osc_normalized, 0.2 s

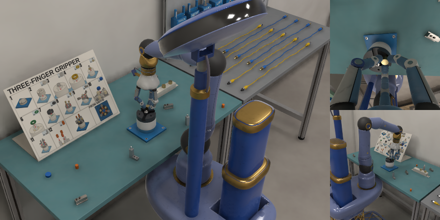R 341 -30 108, -5 9 -99, -57 -82 -5, 15, tips 0 -15 146, 12 8 146, -14 8 146. Base. Camera -679 967 1170, 54 -58 -61, -73 -68 1

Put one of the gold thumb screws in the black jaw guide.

[0.000, 0.000, 0.000, 0.002, 0.004, -0.007, 0.99, 0.000, -0.013, 0.009, 0.019, 0.006, 0.010, -0.015, 0.009, 0.008, 0.000, 0.000, 0.000]
